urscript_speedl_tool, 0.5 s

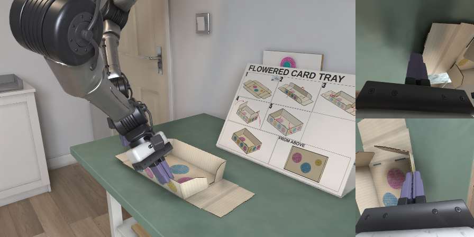R -43 370 689, 48 85 -19, -72 26 -65, 1. L -177 378 955, 18 97 -19, 66 -26 -71, 0. Base. Camera 417, -1 30 95, 100 3 0

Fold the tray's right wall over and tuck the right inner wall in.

speedl(in_tool([0.002, -0.001, -0.002, -0.01, -0.06, 0.01]), a=5) # right
rq_move(254) # right
speedl(in_tool([0.000, 0.012, 0.032, -0.02, 0.00, 0.00]), a=5) # left
rq_move(220) # left
set_base([0.000, 0.000, 0.000])
